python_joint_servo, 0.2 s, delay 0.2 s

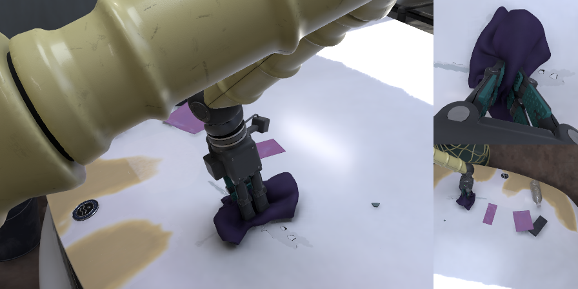R joints 128 47 26 123 -108 -53 -64, 659 -338 856, 26 -18 -95, -66 -75 -4, 16. Torso joints 641. Camera -205 -606 1437, 83 32 -46, 36 -93 0
arm.servo_j([2.228, 0.822, 0.461, 2.139, -1.879, -0.920, -1.119])
arm.gripper.move(0.016)
torso.move(0.641)

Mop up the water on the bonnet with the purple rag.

arm.servo_j([2.155, 0.707, 0.549, 2.073, -1.831, -0.922, -0.902])
arm.gripper.move(0.008)
